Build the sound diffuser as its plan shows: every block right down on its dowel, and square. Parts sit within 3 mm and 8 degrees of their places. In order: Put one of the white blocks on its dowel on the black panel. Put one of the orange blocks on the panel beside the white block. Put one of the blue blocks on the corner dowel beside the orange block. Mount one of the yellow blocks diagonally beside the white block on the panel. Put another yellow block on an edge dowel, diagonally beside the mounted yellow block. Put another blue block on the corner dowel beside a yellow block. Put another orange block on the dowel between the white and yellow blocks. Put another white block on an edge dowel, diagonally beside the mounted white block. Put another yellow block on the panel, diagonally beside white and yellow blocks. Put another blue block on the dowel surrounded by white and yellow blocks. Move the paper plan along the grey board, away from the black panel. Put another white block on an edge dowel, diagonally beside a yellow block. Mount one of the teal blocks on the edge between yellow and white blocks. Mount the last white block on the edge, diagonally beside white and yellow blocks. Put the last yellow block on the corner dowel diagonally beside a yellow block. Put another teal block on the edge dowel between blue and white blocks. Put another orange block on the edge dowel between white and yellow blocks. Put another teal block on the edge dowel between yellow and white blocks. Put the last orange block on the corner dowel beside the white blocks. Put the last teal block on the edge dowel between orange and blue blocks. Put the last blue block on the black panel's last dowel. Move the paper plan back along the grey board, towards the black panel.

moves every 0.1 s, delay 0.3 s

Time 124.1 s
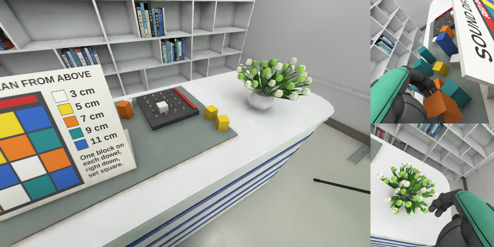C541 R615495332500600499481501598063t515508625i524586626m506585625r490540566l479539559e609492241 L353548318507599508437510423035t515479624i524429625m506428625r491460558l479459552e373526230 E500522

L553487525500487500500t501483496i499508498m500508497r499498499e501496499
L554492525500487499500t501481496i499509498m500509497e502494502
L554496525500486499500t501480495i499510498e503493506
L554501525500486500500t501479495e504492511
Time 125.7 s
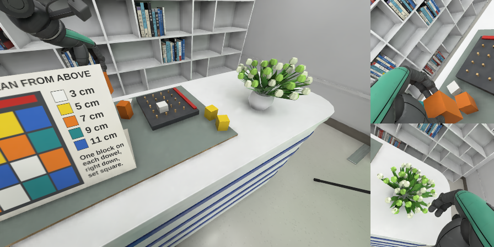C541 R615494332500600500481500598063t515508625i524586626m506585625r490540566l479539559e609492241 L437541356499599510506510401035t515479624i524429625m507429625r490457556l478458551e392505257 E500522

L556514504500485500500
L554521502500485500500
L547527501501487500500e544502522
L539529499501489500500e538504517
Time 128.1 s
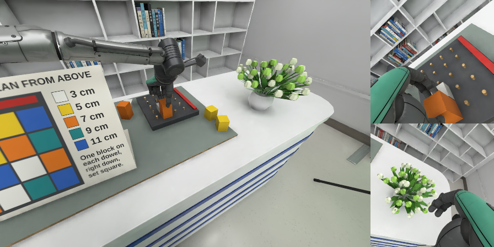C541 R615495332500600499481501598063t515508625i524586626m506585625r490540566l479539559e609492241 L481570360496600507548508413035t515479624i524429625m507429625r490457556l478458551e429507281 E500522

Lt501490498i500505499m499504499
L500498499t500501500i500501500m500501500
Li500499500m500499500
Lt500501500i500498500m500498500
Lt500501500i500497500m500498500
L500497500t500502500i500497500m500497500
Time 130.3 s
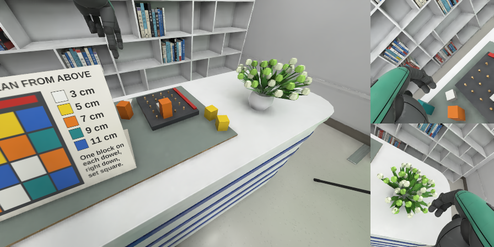C541 R615495332500600499481501598063t515508625i524586626m506585625r490540566l479539559e609492241 L442521353497600505523506403062t514492624i524415625m506415625r490460566l479461560e400496259 E500522

L445509477499508500500e467528470
L446510476499508500500e471527468
L447511476499509500500e476524469
L448513476499509500500e479527470
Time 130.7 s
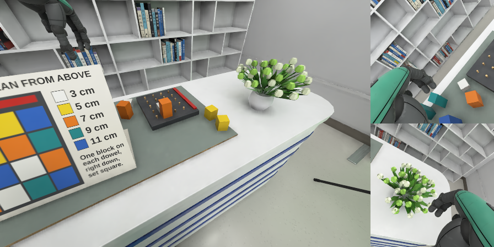C541 R615495332500600499481501598063t515508625i524586626m506585625r490540566l479539559e609492241 L423523346498600505513505401062t514492624i524415625m506415625r490460566l479461560e384507248 E500522

L448515475499509500500e482529471
L448517475499508500500
L448516475499508500500
L449516474499509500500
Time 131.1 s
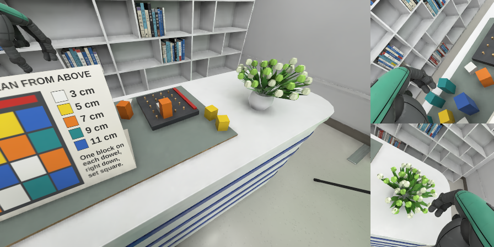C541 R615495332500600499481500598063t515508625i524586626m506585625r490540566l479539559e609492241 L402528336499600505501505400062t514492624i524415625m506415625r490460566l479461560e375518236 E500522

L450516474499509500500
L450517474499510500500
L450517474499510500500
L450517473499510500500
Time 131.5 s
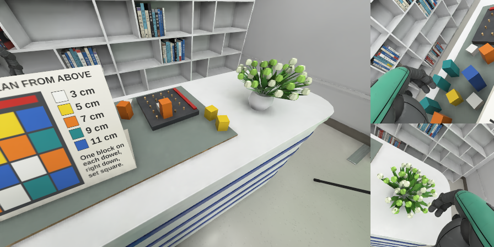C541 R615495332500600499481501598063t515508625i524586626m506585625r490540566l479539559e609492241 L381535326499600504489504401062t514492624i524415625m506415625r490460566l479461560e372527225 E500522

L450517472499510500500
L451517471499510500500
L452517471499510501500
L453518470499510501500
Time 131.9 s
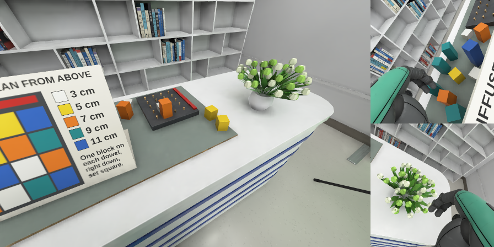C541 R615495332500600499481501598063t515508625i524586626m506585625r490540566l479539559e609492241 L360542316500600503475502403062t514492624i524415625m506415625r490460566l479461560e371531219 E500522

L454519468499510500500
L455520467499509500500
L459520469499509501500
L464520472499508501500
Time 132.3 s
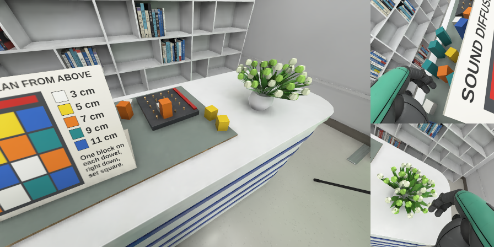C541 R615495332500600499481501598063t515508625i524586626m506585625r490540566l479539559e609492241 L341549304500600502462501408062t514492624i524415625m506415625r490460566l479461560e371532217 E500522

L473518479499506501500
L481515485499504501500
L491509492
L497503497
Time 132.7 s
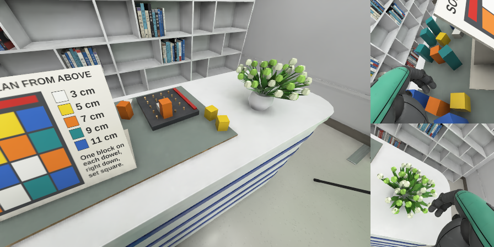C541 R615495332500600499481500598063t515508625i524586626m506585625r490540566l479539559e609492241 L325557292501600501451501413062t514492624i524415625m506415625r490460566l479461560e371530221 E500522

hold
hold
hold
L500506501500501500500t501494500i500505500m500506500
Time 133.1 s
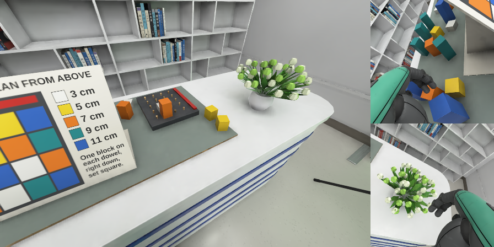C541 R615495332500600499481501598063t515508625i524586626m506585625r490540566l479539559e609492241 L321560289500600500449500414062t514492624i524415625m506415625r490460566l479461560e371530223 E500522

L499512503t501488500i500511500m500511500
L499515502500501500500t500488500i500512500m500512500
L500513501t500494500i500507500m500507500
L500508499t500491499i499505499m500505499r500500499l500500499
L500503499t502476494i499511497m499512496r500500497l500500497
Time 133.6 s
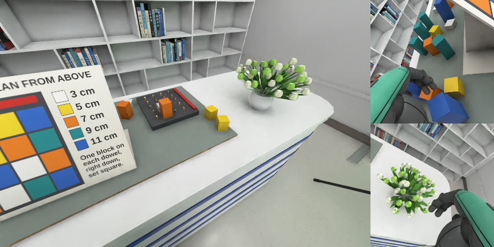C541 R615495332500600499481501598063t515508625i524586626m506585625r490540566l479539559e609492241 L321564290500600500448500415043t515482624i524424626m506424625r490460566l479461560e371530223 E500522

Lt504462486i498519495m499519493l501500497
L500498500t504461484i498520494m499520492r500500497
L500488501500499500500t504462485i498521494m500521492r500500497l501499497
L500475502500497500500t503465487i498520495m500519493
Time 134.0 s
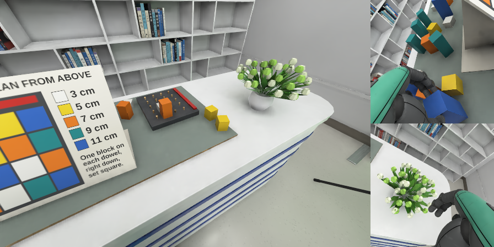C541 R615495332500600499481501598063t515508625i524586626m506585625r490540566l479539559e609492241 L321566290500600500448500415035t515478624i524428625m506428625r490460564l479461558e371531222 E500522

L502459504500493500500t503469489i498518496m499517494r500500497l500500498
L506450508500491500500t502474492i498513497m499514496r500500497l500500498
L518452516500490500500t502480495i499510498m499511497l500500498
L532461523500489500500t501485497i499508499m500508498r500499497l500499498
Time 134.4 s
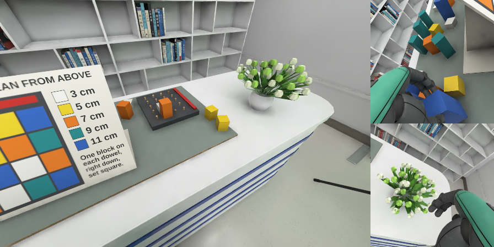C541 R615495332500600499481501598063t515508625i524586626m506585625r490540566l479539559e609492241 L321560290500600500450500413034t515477624i524428625m507428625r490460561l479460555e371529224 E500522

L543472528500490500500t501489498i500506499m500507498l500499498
L548480530500492500500t501490498i500505499m500506499
L550485531500493500500t501490498r500499499l500499499
L551488530500493499500t501487497i499506499m500507498
